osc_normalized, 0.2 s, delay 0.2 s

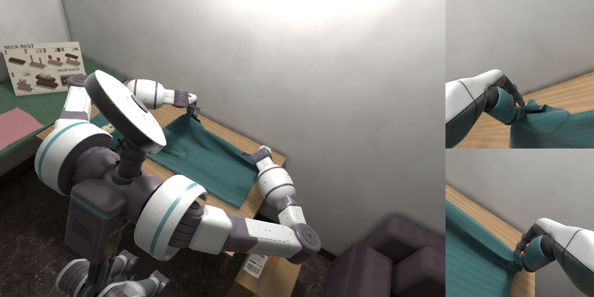R 802 -255 865, 17 0 -98, 98 1 17, 0, tips 22 56 150, 31 67 154, 6 66 153. L 830 238 951, 17 5 -98, -94 -28 -18, 0, tips 22 -51 151, 30 -70 154, 6 -67 153. Base. Camera -288 -416 2027, 65 24 -72, 48 -86 15

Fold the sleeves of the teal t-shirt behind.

[-0.051, -0.001, 0.010, 0.000, -0.027, 0.000, 1.00, 0.000, 0.000, 0.000, 0.000, 0.000, 0.000, 0.000, 0.000, 0.000, -0.120, -0.005, 0.021, 0.005, -0.033, -0.121, 1.00, 0.000, 0.000, 0.000, 0.000, 0.000, 0.000, 0.000, 0.000, 0.000, 0.000, 0.000, 0.000]
